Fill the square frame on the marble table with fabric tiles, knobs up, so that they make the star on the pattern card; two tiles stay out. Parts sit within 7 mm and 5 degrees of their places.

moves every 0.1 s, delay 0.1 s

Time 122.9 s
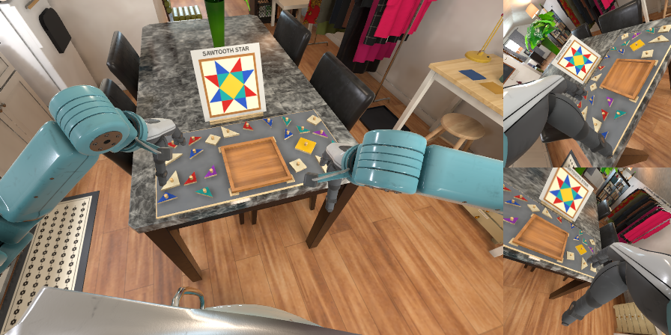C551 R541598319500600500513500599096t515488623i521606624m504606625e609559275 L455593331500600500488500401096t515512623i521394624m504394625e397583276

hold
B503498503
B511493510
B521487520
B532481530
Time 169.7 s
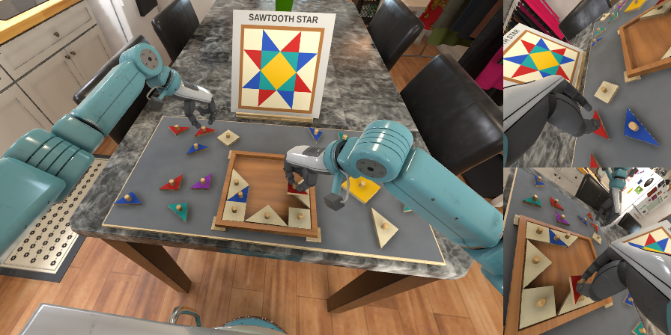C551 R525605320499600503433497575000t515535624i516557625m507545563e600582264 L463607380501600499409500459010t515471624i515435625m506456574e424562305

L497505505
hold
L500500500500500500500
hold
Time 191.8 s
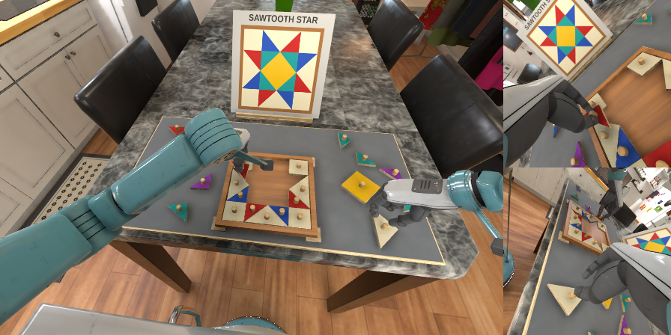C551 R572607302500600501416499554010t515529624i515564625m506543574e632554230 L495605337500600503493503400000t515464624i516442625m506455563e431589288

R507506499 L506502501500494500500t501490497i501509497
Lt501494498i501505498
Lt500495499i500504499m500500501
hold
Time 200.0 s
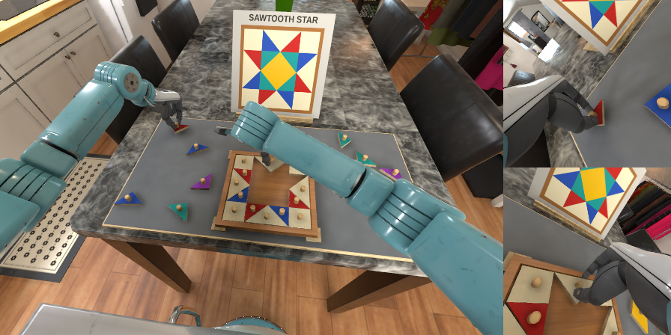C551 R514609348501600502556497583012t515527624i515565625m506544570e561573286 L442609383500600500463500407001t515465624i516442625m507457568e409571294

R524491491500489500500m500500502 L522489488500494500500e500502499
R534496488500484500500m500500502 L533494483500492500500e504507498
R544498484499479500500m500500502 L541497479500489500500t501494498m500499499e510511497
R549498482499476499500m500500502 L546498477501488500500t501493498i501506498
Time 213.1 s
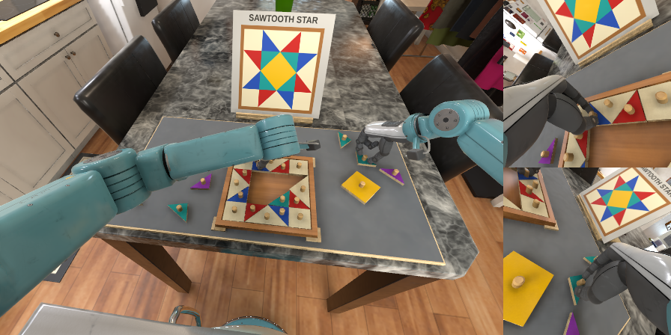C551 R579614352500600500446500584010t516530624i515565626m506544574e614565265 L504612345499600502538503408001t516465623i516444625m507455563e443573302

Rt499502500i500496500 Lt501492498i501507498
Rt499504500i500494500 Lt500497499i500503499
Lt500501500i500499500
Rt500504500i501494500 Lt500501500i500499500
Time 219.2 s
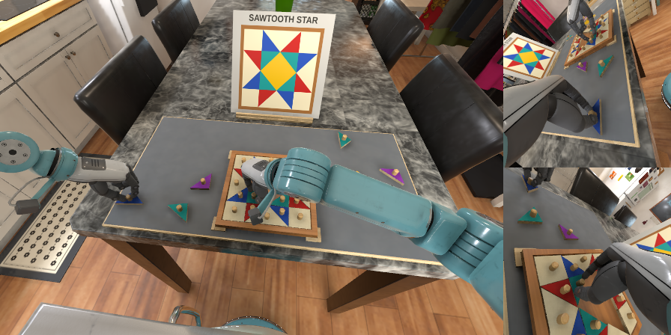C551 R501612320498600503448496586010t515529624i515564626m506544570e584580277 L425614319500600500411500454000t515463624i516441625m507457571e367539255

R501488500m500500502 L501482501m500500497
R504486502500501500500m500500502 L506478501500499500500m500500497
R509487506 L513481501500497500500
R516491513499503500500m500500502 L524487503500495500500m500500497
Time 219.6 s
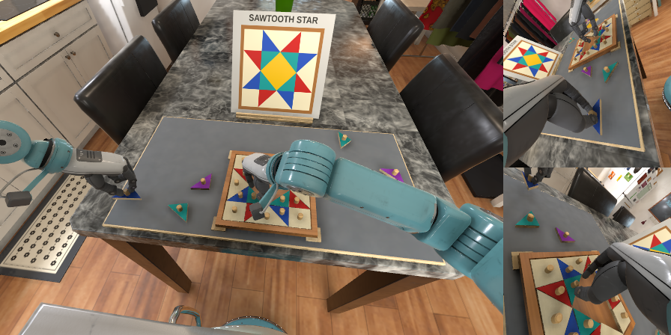C551 R503607322498600504449496586011t515529624i516565625m506544572e585578278 L427606320500600500412500452000t515463624i516441625m507457568e367537254

R524496519499504499500 L536494505500493500500
R531498524499505499500 L546497507501492500500m500500497
R534498526500506500500m500499501 L552498507501491500500
R536497527500506500500 L555498507500490499500e518523537
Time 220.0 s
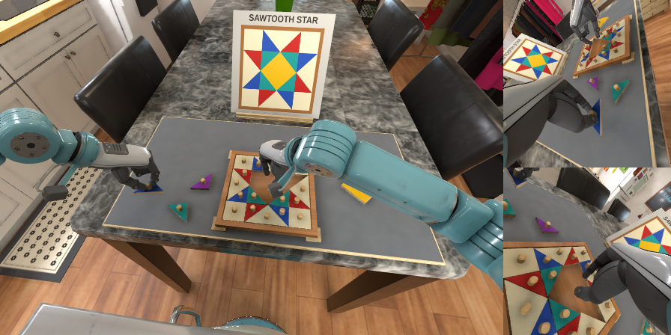C551 R515606331499600502455497589010t515529624i515565625m507544574e591575277 L445604322500600501418500443000t515463624i516441625m507456565e370544264

R536498528500506500500 L555498507500489499500m500499498
R537499528499506500500 L554498508501489500500
R537499528499507500500e514489498 L554499508501489500500
R536499527500507500500 L555499507501489499500
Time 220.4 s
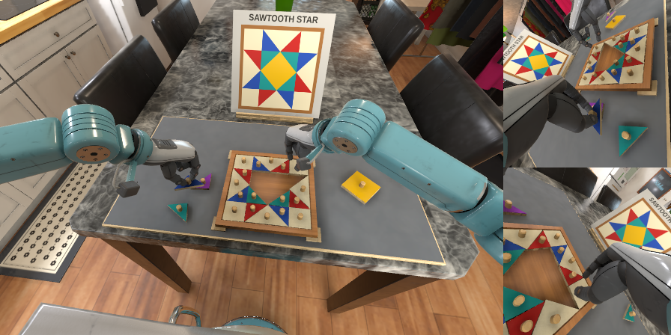C551 R530605342499600501464498593010t515529624i515565625m507543574e597571276 L468603325500600501428501431000t515463624i516441625m507455563e383555281

R536500527500506500500 L555500507501490499500
R536500527500506500500 L554500507501490499500
R536500528500506499500 L554501507500489500500
R536501528500507499500 L554501507500489500500
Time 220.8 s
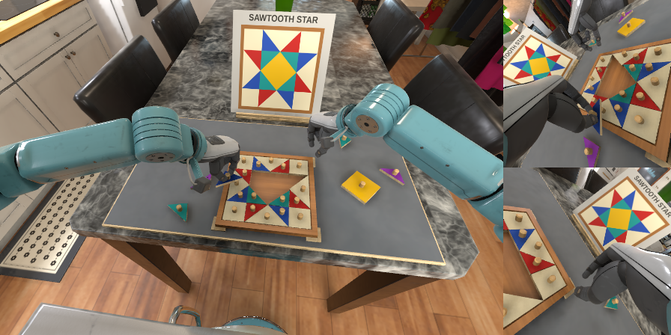C551 R545605354499600501472499596010t515529624i515565625m507543574e600567276 L491603329501600501439501421000t515463624i516441625m507455563e404565295

R536501528500507500500 L554501507501490499500e558510522
R536501527500506500500 L554501507501490499500e558506517
R536501527500506499500 L553502507501490499500e559505512
R532502524500506499500 L549502506501491500500e554504507
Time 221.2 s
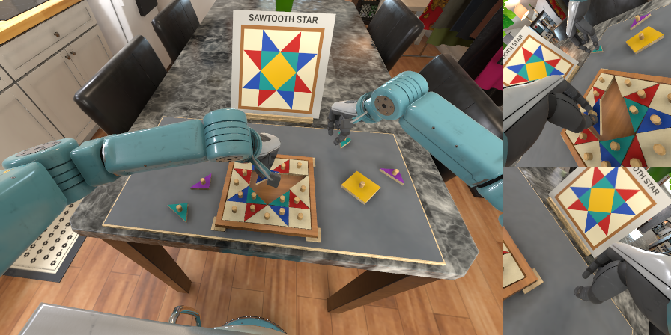C551 R561606365500600500481500598010t515529624i515565625m507543574e600564278 L513604332501600502452502412000t515463624i516441625m507455563e428568303

R527503520500505500500 L541503505501493500500e546502504
R519506515501503500500 L529502503501495499500
R512508509501502499500 L518502502501497499500
R505506504 L508501501
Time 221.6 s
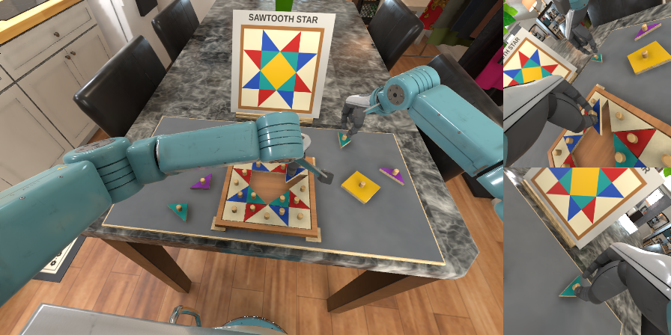C551 R569608372500600500486500599010t515529624i515565625m507543574e598563280 L527605333501600503459503409000t515463624i516441625m507455563e443569304

hold
R500501500500500500500 L500500500500500500500
hold
hold
R500504501 L499507499500499500500
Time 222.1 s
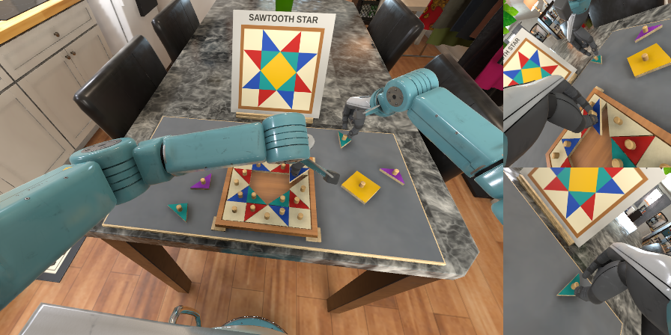C551 R570609372500600500486500599010t515529624i515565625m507543574e598563280 L527605333501600503460503409000t515463624i516441625m507455563e444569304

R500508501 L498514498
R500510500 L498516499
R500510500 L499513500
R500508500 L502510501
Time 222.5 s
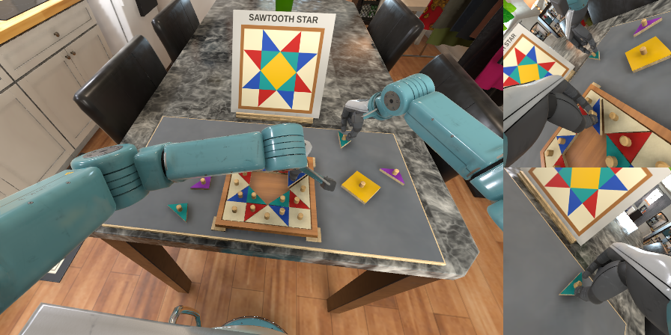C551 R570612372500600500486500599010t515529624i515565625m507543574e597564280 L527610333501600503460503408000t515463624i516441625m507455563e443572302

R500505500 L504507501
L504503501
R500501500
hold
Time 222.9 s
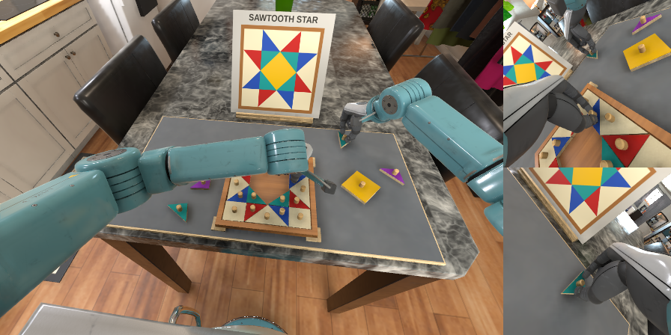C551 R570614372500600500486500599010t515529624i515565625m507543574e597565280 L528612333501600503460503408000t515463624i516441625m507455563e444572302

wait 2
Rt500505500i500497500 Lt501495498i501506498
Lt500499500i500501500
Rt500505500i500496500 Lt500501500i500499500
Rt500504500i500496500 Lt500502500i500498500
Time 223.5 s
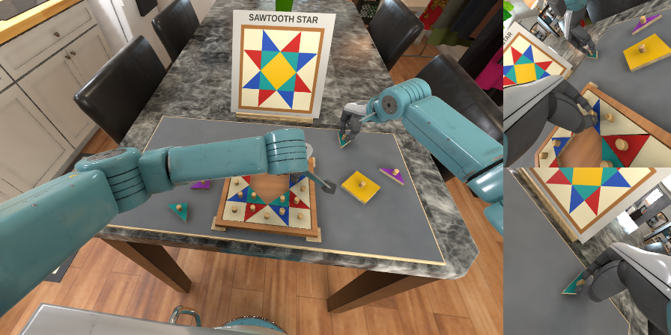C551 R570614372500600500486500599004t515533624i516562625m507543574e597565280 L528612333501600503460503408001t515464624i516440625m507455563e444572302

Rt500504500i500496500 Lt500502500i500498500
Ri500496500 Lt500503500i500497500
Rt500502499i500498499 Lt500504500
Rt501506498i501494498m500500498 Li500499500
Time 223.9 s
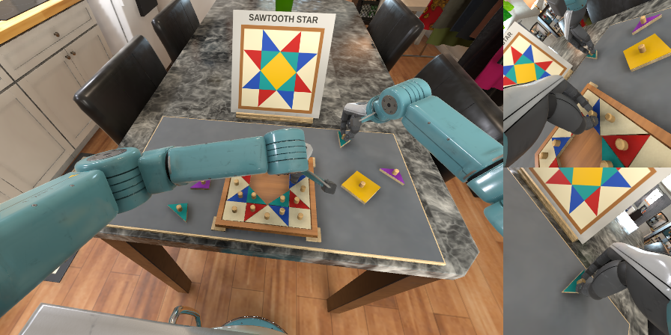C551 R570613372500600500486500599001t515535625i516560626m507543574e597565280 L528612333501600503460503408005t515466624i516437625m507455563e444572302

Rt501511496i502490496m500500497 Lt500503500i500501500
Rt501513496i502489496m500500497
R500495500i502489496m500500497 L500497500
R500486500m500500497 L500491500
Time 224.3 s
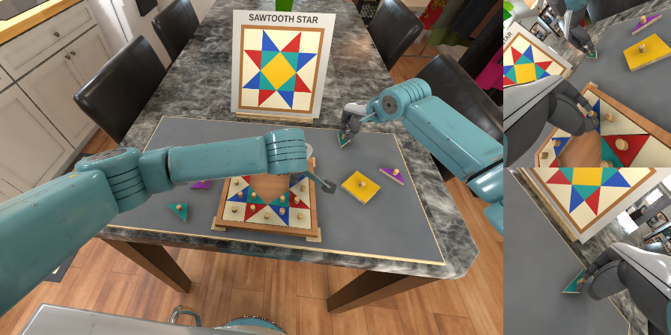C551 R570613372500600500486500599000t515537624i516558625m507543571e597565280 L528612333501600503460503408007t515468623i516437625m507455563e444572302

R499479499500499500500m500500497 L498486499501501500500t500502501i499499500m500500502
R495478496500498500500m500500497 L493486498500503500500m500501507
R488483491500495501500 L483489495500508500500i499498500m500501505
R480491485500492501500m500500497 L473493492500513500500t500501500i500499500m500502505e463494502
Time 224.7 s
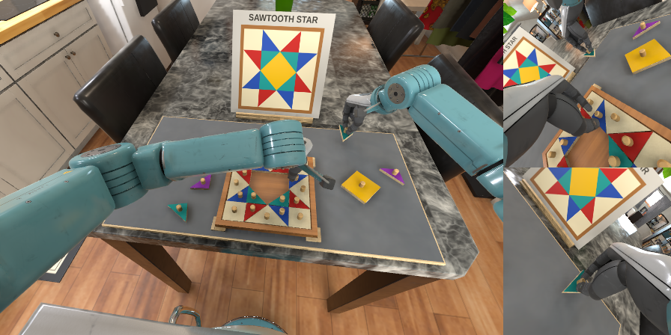C551 R567605371500600500483500599000t515537624i516559625m507544567e599562280 L525606332501600503455503411009t515470624i515436625m507457568e440570303

R474496480500488500500 L463497490499518501500m499500506e451492499
R469498477500486500500m500500497 L456498488499521501500e443491495
R466498475500485501500e506502495 L452498486499523501500e439489489
R465499474500485501500 L451498486499524501500m500499502e440486485
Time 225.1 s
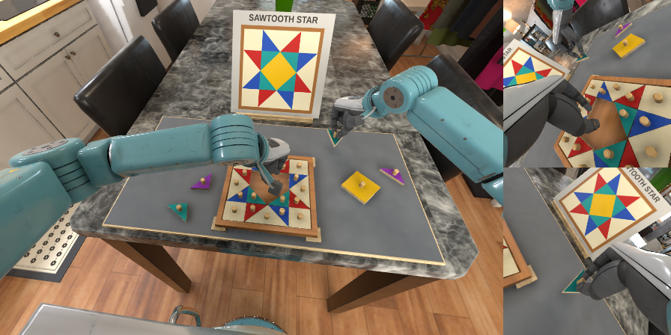C551 R555604361499600501465499594000t515537624i516559625m507544564e601564277 L507605327501600503432503427009t515471624i515435625m506457573e417567301

R466498474500485500500m500501499 L452499486499524501500e443483481
R466500474500485500500 L452500486499524501500
R466500474500485501500 L451501486499524501500
R465501474500484501500 L451501486499524500500
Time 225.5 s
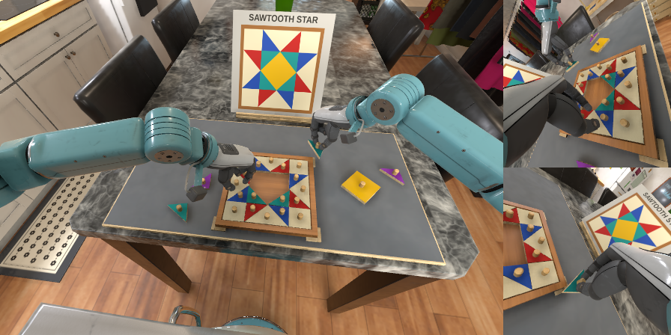C551 R541603350499600502445498584000t515537624i516559625m507545563e602566276 L487605321500600502411501454010t515471624i515435625m506456574e395559292

R465502474500484500500 L451501486498524500500
R466502474500485500500 L451502487498524501500
R468502476500486501500 L454503488499523501500
R471503479500487501500 L460503489499520500500
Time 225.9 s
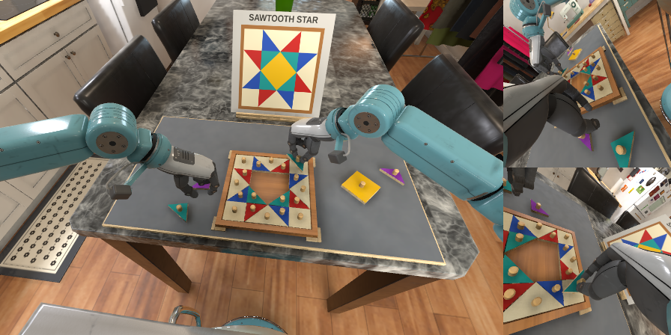C551 R527604340498600502428498570000t515537624i516559625m507545563e599568276 L467606316500600501401500487010t515471624i515435625m506456574e381552280

R478503483500490500500 L469505491499516500500
R485502489500493500500 L478508495499511500500
R492502494 L487508497499506501500
R497501498 L495505499
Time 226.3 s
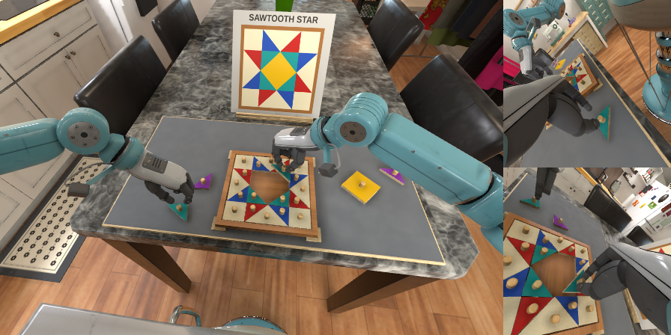C551 R520605335498600502421497562000t515537624i516559625m507545563e597569277 L457608313501600500400501504010t515471624i515435625m506456574e377550274

hold
R500500500
R500500500
R500501500 L500501500
R501507499 L501504499
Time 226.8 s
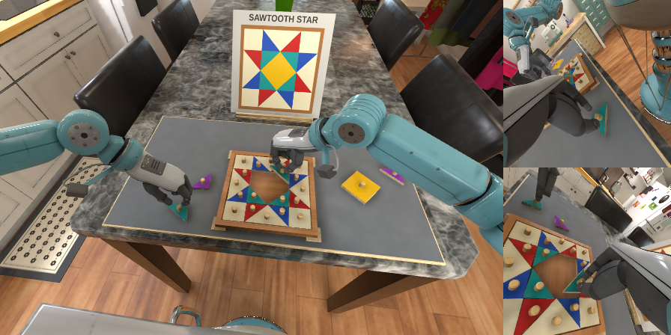C551 R519605334498600502421497562000t515537624i516559625m507545563e597570277 L457609313500600500400500504010t515471624i515435625m506456574e377550275

R502513499500501501500 L502508498
R502515500 L501509499
R501513500t502512496 L501509500
R501510501 L500507500
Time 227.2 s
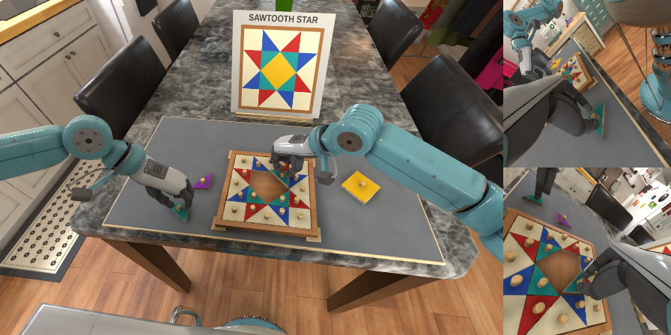C551 R520611334497600502422497562000t515537624i516559625m507545563e597572275 L457612312500600500400500504010t515471624i515435625m506456574e377551275

R503506502 L500505500
R502503502
R501501501 L500501500
hold
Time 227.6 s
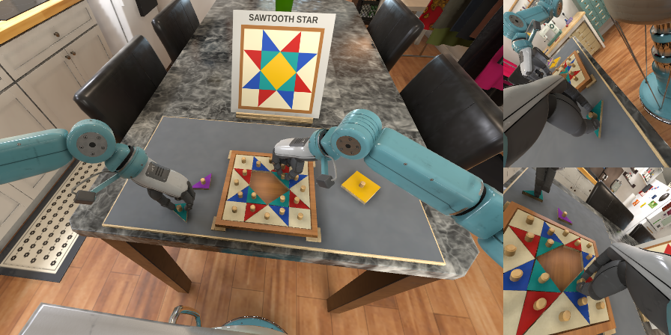C551 R521612335497600502422496562000t516537624i516559625m507545563e597573275 L457614312500600500400500504010t515471624i515435625m506456574e377552275

hold
hold
Rt502511496i501490497
Rt501505498i501495498 Lt500496500i500504500
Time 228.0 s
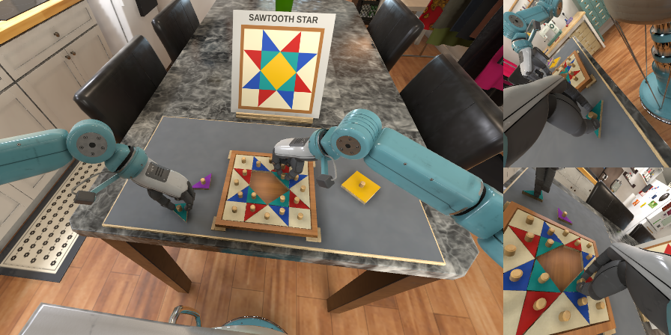C551 R521612335497600502422496562000t516537624i516559625m507545563e597573275 L457614312500600500400500504010t515471624i515435625m506456574e377552275

Rt500499500i501500500
Ri500501500 Lt500496500i500505500
Rt500498500i500501500 Lt500496500i500505500
Rt500498500i499502500 Lt500496500i500500499
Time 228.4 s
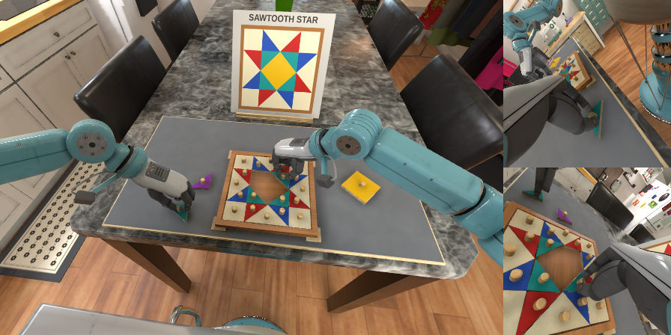C551 R521612335497600502422496562002t516535624i516561625m507545563e597573275 L457613312500600500400500504004t515467624i515439626m506456574e377552275

Rt500497500i500503500 Lt500499500i500503499
Rt500497500i500503500 Lt501495498i501508498m500500499
Rt500496500i500502500m500499504 Lt501494498i501508498m500500497
Ri499501500m500500506 Lt501493498i501508498
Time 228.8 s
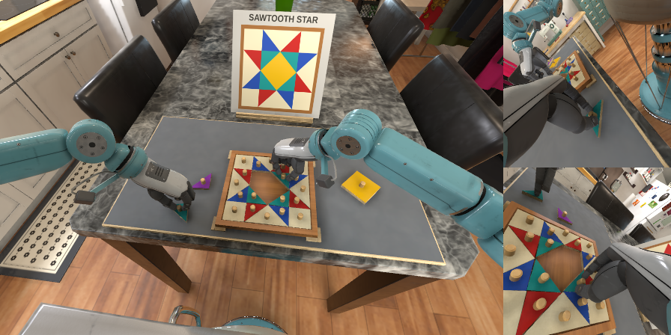C551 R521612335497600502422496562007t515532624i516564625m507544564e597573275 L457614312500600500400500504001t515465624i516442625m506456573e377552275

Rm500500506 Lt500492498i501508498m500500497
R500496500t500499500m500500503 L500494500t501491497m500500497
R500490500t500499500i500501500m499500502 L500485500t501489497i502510497m500500497
R503486500m499500502 L503479502500498500500t501488496i502511496m500500497
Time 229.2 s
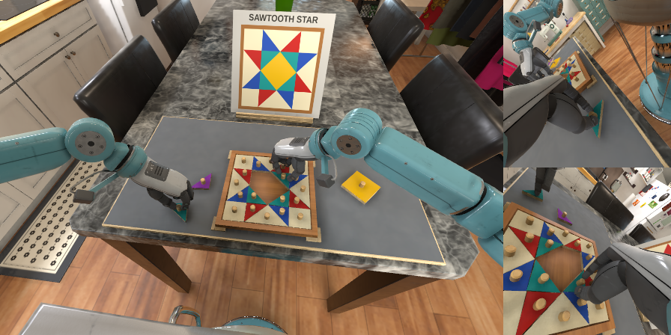C551 R521610335497600502422497562009t515530624i515564625m507544570e597572275 L457611312500600500400500504001t515465624i516443625m506456569e377551275

R508486499500502500500 L508479504500494500500t501487496i502513495m500500497
R517489498500504499500m500500502 L516484508500487500500
R527493497500507499500m500500502 L525491512500479500500m500500497e509500513
R537496496499509500500m500500502 L534496517501472500500
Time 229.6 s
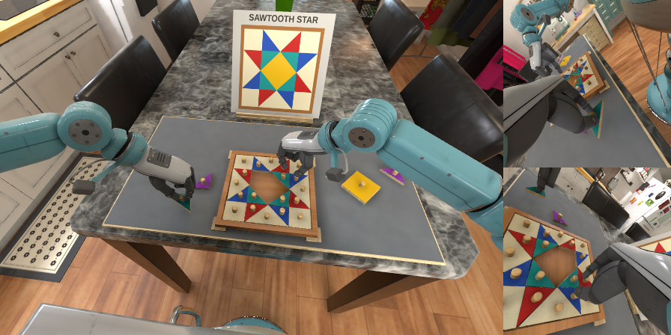C551 R527606334498600502426497567010t515529624i516565625m506544572e602570273 L464604316500600500401500486000t515465624i516443625m506456566e379550278

R544498495499510500500m500500502 L541498520501467500500
R546499495499511499500 L545498522501463499500i502512496m500499497
R546499495499511499500 L546499523501462499500
R547500496499511499500m500500501 L546500523502462499500
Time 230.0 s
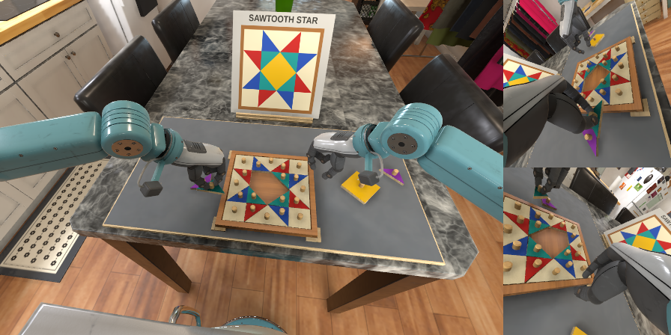C551 R546605332499600501437498577010t515529624i516565625m506544574e613567263 L481604325500600500420500440001t515465624i516443625m507455563e392557290

R547502495499511499500 L546501523502462499500
R544503495499511499500e521488477 L542502521502464499500
R539504496499510499500 L537503518502468499500
R529505498500507500500 L528504514501476500500
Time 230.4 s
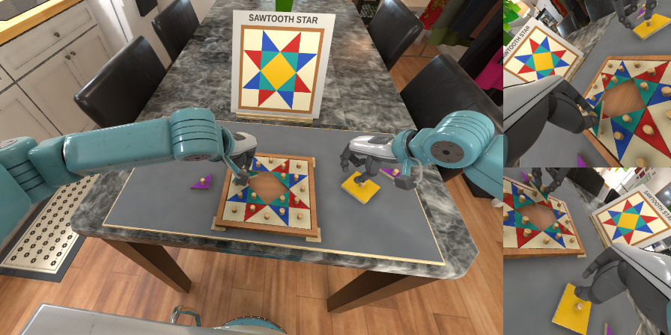C551 R564606330500600500450500586010t515529624i516565625m506544574e622563253 L499604333501600502459502409001t515465624i516443625m507455563e415566301

R519508498500504500500 L518504509501484500500e532504508
R510508499500502500500 L509503505501491500500
R504504499
L501501500
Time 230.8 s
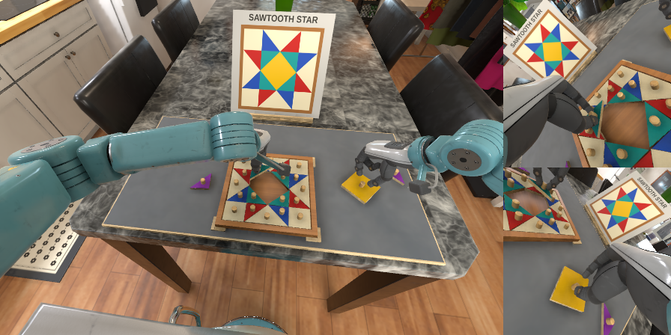C551 R570609330500600500453500588010t515529624i516565625m506544574e624562249 L504605336501600503474503403001t515465624i516443625m507455563e424567303

hold
hold
R500504501 L499507500501498500500
R500508501499501500500 L499513499501497499500
R500511500 L500516499501498499500
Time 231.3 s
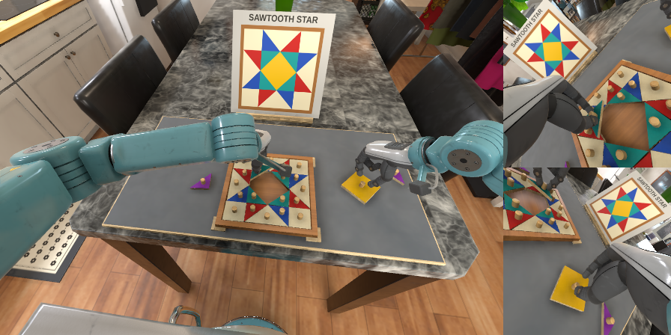C551 R570610330500600500453500588010t515529624i516565625m506544574e624563250 L504607336501600504476504403001t515465624i516443625m507455563e424569302

R500510499 L500513500501499500500
R500507499 L498510502
R500505500 L497506503
hold
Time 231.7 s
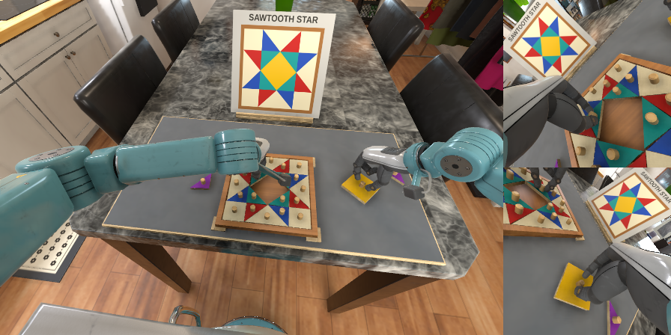C551 R570613329500600499454500589010t515529624i516565625m506544574e623564249 L503612336501600505477505403001t515465624i516443625m507455563e424571301

L499502501
hold
hold
L500500500t502488496i502513495
hold
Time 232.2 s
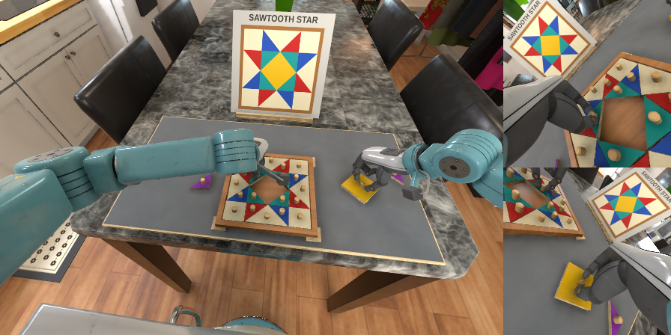C551 R570614330500600499454500589010t515529624i516565625m506544574e623564249 L503612337501600505477505403001t515465624i516443625m507455563e424571301

hold
hold
Rt500501500 Lt502490497i502511496
Rt500504500i500496500 Lt501496499i501504499
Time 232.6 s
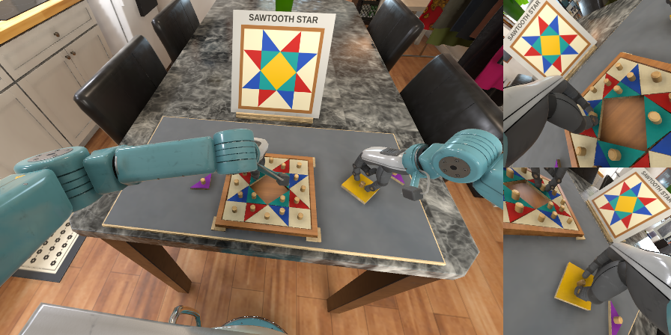C551 R570614330500600499454500589010t515529624i516565625m506544574e623564249 L503612337501600505477505403001t515465624i516443625m507455563e424571301

Lt500501500i500499500
Ri500496500 Lt500501500
Rt500503500i500496500 Lt500502500i500498500
Rt499503500i500496500 Lt500502500
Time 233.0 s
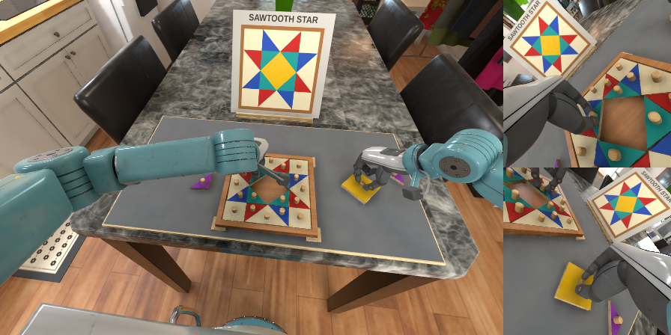C551 R570614330500600499454500589004t516533624i516561625m506544574e623564249 L503612337501600505477505403003t515467624i516441626m507455563e424571301

Rt499503500i500496500 Lt500505500i499495500m500500501
Rt500499500i500499500 Lt500506500i499495500m500500502
Rt501504498i501495498m500500499 Lt500506500m500502507
Rt502510497i502490496m500500497 Lm500502508
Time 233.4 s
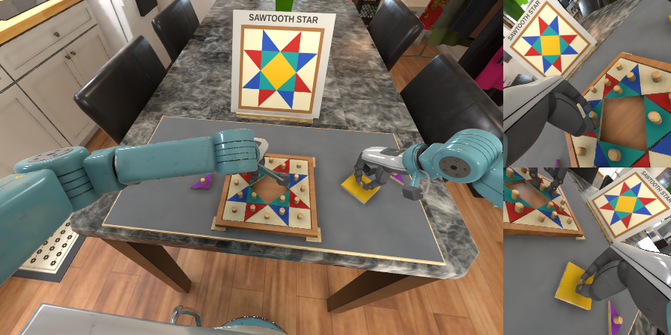C551 R570613330500600499454500589002t515534624i516558625m506544574e623564249 L503612337501600505477505403011t515472624i515436626m507455565e424571301

Rt501513496i502489496 Lt500503500m500500505
R500492500m500500497 L500496500m500499504
R500483500m500500497 L499490501m500500502
R496478500m500500497 L496486500500501500500t500498501m500501503
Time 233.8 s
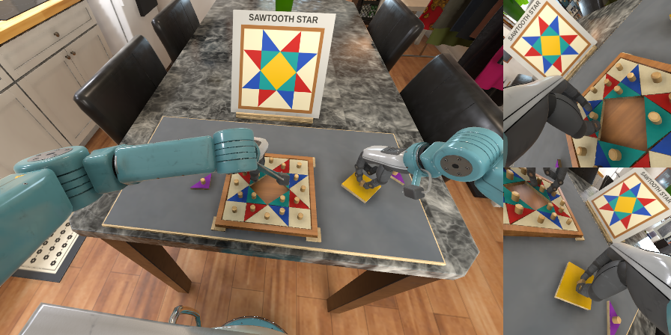C551 R570610330500600499454500589000t515536624i516557625m506544571e624563250 L503610337501600505477505403013t515474624i515436626m507456572e424570301

R491479499m500500497 L491486499500503500500m500500502
R481485500m500500497 L483489498499506500500t500497500
R470492499501501500500 L474491497499510501500
R461497499m500500497 L466489496499513501500
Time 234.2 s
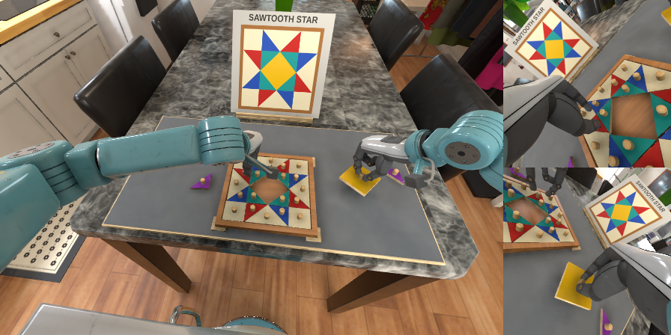C551 R563604329500600500454500589000t515536624i516557625m506544567e621563254 L496605336501600504469504405010t515471624i515436626m507456574e416567300

R455497498 L461484495499515501500
R453498498501501500500t502511496m500500497 L458481494499515501500e451476483
R453499498 L458480494499515500500e452473479
R453500499 L458481494498516500500
